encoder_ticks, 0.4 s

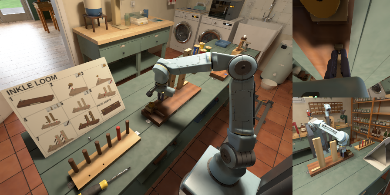R joints 36 25 58 99 -49 84 82, 515 40 53, -1 -5 -100, 98 20 -2, 10. Torso joints 274. Camera 139 576 601, 51 -57 -65, -72 -70 5
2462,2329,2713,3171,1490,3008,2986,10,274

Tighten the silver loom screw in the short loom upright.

2397,2288,2594,3175,1564,2976,3502,0,275
